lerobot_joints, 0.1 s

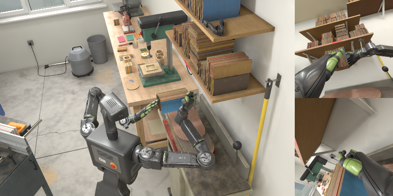R joints 93 71 -72 128 -145 48 -19, 528 -195 323, 62 79 2, 78 -61 -14, 0, tips 54 85 78, 23 87 106, 5 91 112, -15 92 106, -40 123 85. L joints 106 35 -119 139 134 60 -30, 369 -77 215, 35 -89 -29, -40 13 -91, 29, tips 55 -104 75, 26 -141 100, 5 -154 101, -18 -145 97, -40 -122 87. Torso joints 463. Camera -820 -898 1467, 64 47 -60, 54 -84 -9
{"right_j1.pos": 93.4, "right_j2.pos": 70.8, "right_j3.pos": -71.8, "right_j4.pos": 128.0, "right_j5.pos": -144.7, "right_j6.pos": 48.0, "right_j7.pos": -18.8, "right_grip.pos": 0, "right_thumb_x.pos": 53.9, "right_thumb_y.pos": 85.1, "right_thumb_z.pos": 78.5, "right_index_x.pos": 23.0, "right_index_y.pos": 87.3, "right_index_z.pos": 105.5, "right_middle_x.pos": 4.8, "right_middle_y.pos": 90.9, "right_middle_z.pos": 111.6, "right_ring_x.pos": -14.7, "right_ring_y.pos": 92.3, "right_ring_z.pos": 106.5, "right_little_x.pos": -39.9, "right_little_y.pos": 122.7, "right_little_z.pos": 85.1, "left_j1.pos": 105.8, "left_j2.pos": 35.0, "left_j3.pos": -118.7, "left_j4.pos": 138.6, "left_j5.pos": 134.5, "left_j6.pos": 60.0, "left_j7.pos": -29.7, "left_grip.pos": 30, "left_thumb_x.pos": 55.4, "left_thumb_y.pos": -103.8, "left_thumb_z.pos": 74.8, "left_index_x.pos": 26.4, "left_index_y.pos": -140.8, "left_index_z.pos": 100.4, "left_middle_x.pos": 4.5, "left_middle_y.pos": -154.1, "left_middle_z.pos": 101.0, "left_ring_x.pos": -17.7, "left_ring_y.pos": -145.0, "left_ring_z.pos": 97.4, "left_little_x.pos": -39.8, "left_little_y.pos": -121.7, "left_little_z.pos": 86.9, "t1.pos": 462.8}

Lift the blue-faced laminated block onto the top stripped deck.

{"right_j1.pos": 86.5, "right_j2.pos": 73.6, "right_j3.pos": -73.1, "right_j4.pos": 125.2, "right_j5.pos": -148.3, "right_j6.pos": 35.0, "right_j7.pos": -18.9, "right_grip.pos": 0, "right_thumb_x.pos": 54.3, "right_thumb_y.pos": 85.1, "right_thumb_z.pos": 78.1, "right_index_x.pos": 23.1, "right_index_y.pos": 80.1, "right_index_z.pos": 104.7, "right_middle_x.pos": 5.1, "right_middle_y.pos": 84.1, "right_middle_z.pos": 111.0, "right_ring_x.pos": -13.5, "right_ring_y.pos": 78.9, "right_ring_z.pos": 105.9, "right_little_x.pos": -40.0, "right_little_y.pos": 123.4, "right_little_z.pos": 84.6, "left_j1.pos": 102.1, "left_j2.pos": 27.1, "left_j3.pos": -119.9, "left_j4.pos": 131.7, "left_j5.pos": 137.3, "left_j6.pos": 59.8, "left_j7.pos": -31.3, "left_grip.pos": 14, "left_thumb_x.pos": 55.7, "left_thumb_y.pos": -103.6, "left_thumb_z.pos": 74.4, "left_index_x.pos": 27.0, "left_index_y.pos": -143.3, "left_index_z.pos": 96.9, "left_middle_x.pos": 2.5, "left_middle_y.pos": -138.3, "left_middle_z.pos": 115.8, "left_ring_x.pos": -19.6, "left_ring_y.pos": -142.5, "left_ring_z.pos": 99.3, "left_little_x.pos": -40.0, "left_little_y.pos": -123.6, "left_little_z.pos": 84.0, "t1.pos": 463.9}
